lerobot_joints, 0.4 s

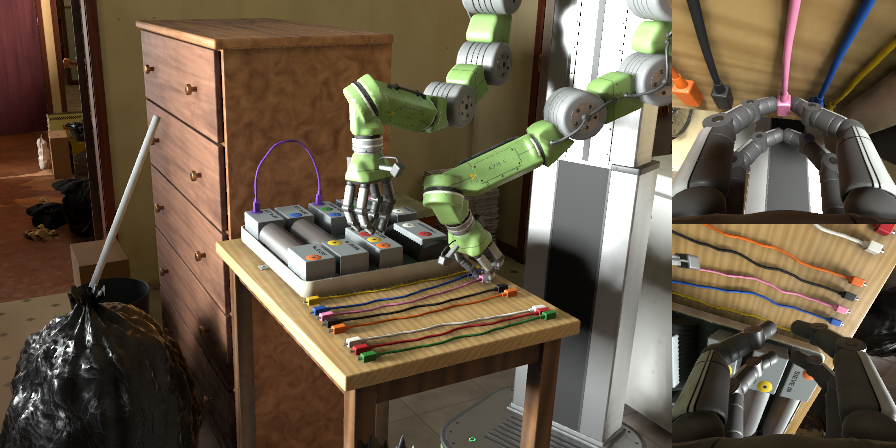R joints -5 6 45 55 53 -133 55, 553 -141 168, 0 6 -100, 100 0 0, 14, tips 19 -15 147, 18 15 147, -18 14 147, -18 -15 146. L joints -36 2 53 12 58 -123 158, 285 -31 25, -58 9 -81, -15 -99 0, 9, tips 18 12 146, 18 -13 146, -18 -6 143, -18 5 143. Torso joints 813. Base. Camera 1609 809 636, -67 -67 -31, -70 71 0
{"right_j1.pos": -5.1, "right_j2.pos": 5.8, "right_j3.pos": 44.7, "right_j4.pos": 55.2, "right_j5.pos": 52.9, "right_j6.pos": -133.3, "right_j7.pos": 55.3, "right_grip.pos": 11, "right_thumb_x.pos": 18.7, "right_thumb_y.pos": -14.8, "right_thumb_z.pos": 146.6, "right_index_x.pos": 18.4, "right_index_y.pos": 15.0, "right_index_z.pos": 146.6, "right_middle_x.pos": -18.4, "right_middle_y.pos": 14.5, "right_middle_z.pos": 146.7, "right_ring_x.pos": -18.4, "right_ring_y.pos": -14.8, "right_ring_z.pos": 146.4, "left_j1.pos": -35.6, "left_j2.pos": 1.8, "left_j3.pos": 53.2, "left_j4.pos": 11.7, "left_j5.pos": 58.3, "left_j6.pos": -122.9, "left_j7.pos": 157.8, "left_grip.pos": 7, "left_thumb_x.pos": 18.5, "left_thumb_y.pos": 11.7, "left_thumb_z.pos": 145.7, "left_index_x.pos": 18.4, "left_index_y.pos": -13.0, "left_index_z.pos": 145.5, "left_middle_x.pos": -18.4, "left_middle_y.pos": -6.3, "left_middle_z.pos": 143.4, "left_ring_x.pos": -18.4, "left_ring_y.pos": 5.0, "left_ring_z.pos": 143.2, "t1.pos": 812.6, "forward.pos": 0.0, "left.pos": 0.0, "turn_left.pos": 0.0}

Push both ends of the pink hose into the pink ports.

{"right_j1.pos": -5.4, "right_j2.pos": 11.6, "right_j3.pos": 36.7, "right_j4.pos": 54.7, "right_j5.pos": 47.5, "right_j6.pos": -129.0, "right_j7.pos": 35.3, "right_grip.pos": 11, "right_thumb_x.pos": 18.7, "right_thumb_y.pos": -14.8, "right_thumb_z.pos": 146.6, "right_index_x.pos": 18.4, "right_index_y.pos": 15.4, "right_index_z.pos": 147.0, "right_middle_x.pos": -18.4, "right_middle_y.pos": 14.8, "right_middle_z.pos": 146.8, "right_ring_x.pos": -18.4, "right_ring_y.pos": -15.1, "right_ring_z.pos": 146.5, "left_j1.pos": -39.0, "left_j2.pos": -20.5, "left_j3.pos": 71.8, "left_j4.pos": 29.0, "left_j5.pos": 56.6, "left_j6.pos": -126.6, "left_j7.pos": 164.1, "left_grip.pos": 0, "left_thumb_x.pos": 18.5, "left_thumb_y.pos": 1.4, "left_thumb_z.pos": 141.2, "left_index_x.pos": 18.4, "left_index_y.pos": 3.2, "left_index_z.pos": 139.1, "left_middle_x.pos": -18.4, "left_middle_y.pos": 3.0, "left_middle_z.pos": 139.3, "left_ring_x.pos": -18.4, "left_ring_y.pos": -4.7, "left_ring_z.pos": 139.1, "t1.pos": 812.3, "forward.pos": 0.0, "left.pos": -0.2, "turn_left.pos": 0.0}
